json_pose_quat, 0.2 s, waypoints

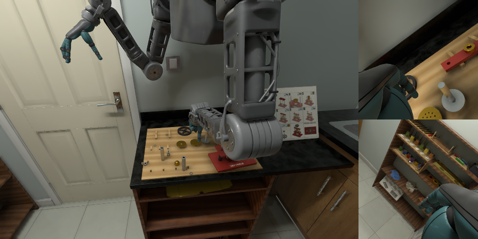R 412 -206 1342, 0 0 -100, 100 0 0, 96, tips 15 -12 123, 21 106 124, 4 106 125, -13 107 122. L -37 -61 938, 0 1 -100, 25 97 1, 46, tips 15 -5 125, 15 -88 126, 6 -44 74, -10 -40 66. Base. Camera 294 580 1465, -29 -81 -51, -94 35 -2
{"right": {"position": [0.412, -0.206, 1.342], "rotation": [0.000, 0.707, 0.707, -0.001], "gripper": 0.096, "thumb": [0.015, -0.012, 0.123], "index": [0.021, 0.106, 0.124], "middle": [0.004, 0.106, 0.125], "ring": [-0.013, 0.107, 0.122]}, "left": {"position": [-0.037, -0.061, 0.938], "rotation": [0.001, 0.125, 0.992, 0.005], "gripper": 0.046, "thumb": [0.015, -0.005, 0.125], "index": [0.015, -0.088, 0.126], "middle": [0.006, -0.044, 0.074], "ring": [-0.010, -0.040, 0.066]}, "base": [0.000, 0.000, 0.000]}

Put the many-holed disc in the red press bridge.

{"left": {"position": [-0.033, -0.069, 0.925], "rotation": [0.000, 0.125, 0.992, 0.004], "gripper": 0.045, "thumb": [0.015, -0.006, 0.125], "middle": [0.006, -0.044, 0.075], "ring": [-0.010, -0.041, 0.065]}}
